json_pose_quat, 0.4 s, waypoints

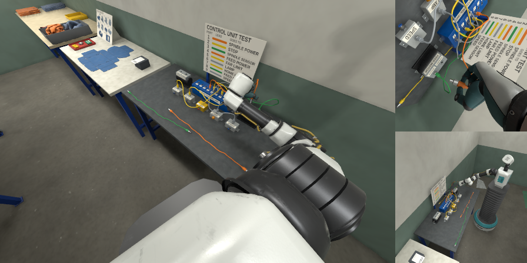R 346 -592 265, -40 -76 -51, 90 -24 -35, 3, tips 19 34 106, 18 58 107, 6 45 62, -10 44 55, -22 42 50. Base. Head -33 55. Camera 52 -45 730, 48 -31 -82, -54 -84 0
{"arm": {"position": [0.346, -0.592, 0.265], "rotation": [0.159, 0.635, 0.595, -0.467], "gripper": 0.003, "thumb": [0.019, 0.034, 0.106], "index": [0.018, 0.058, 0.107], "middle": [0.006, 0.045, 0.062], "ring": [-0.010, 0.044, 0.055], "little": [-0.022, 0.042, 0.050]}, "base": [0.000, 0.000, 0.000], "head": [-0.576, 0.959]}

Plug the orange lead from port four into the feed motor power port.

{"arm": {"position": [0.371, -0.644, 0.274], "rotation": [0.289, 0.666, 0.525, -0.444], "gripper": 0.000, "thumb": [0.020, 0.048, 0.099], "index": [0.021, 0.046, 0.100], "middle": [0.006, 0.045, 0.063], "ring": [-0.010, 0.043, 0.055], "little": [-0.022, 0.042, 0.051]}}
